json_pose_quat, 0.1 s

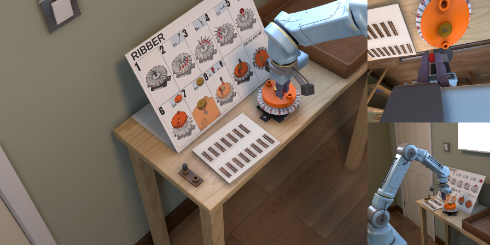R 562 33 878, 0 0 -100, 1 -100 0, 11. Camera 4 796 1887, 51 -40 -77, -69 -72 -8
{"arm": {"position": [0.562, 0.033, 0.878], "rotation": [0.000, -1.000, -0.006, -0.002], "gripper": 0.011}}

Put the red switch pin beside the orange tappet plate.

{"arm": {"position": [0.560, 0.003, 0.875], "rotation": [-0.001, -1.000, -0.006, -0.001], "gripper": 0.000}}
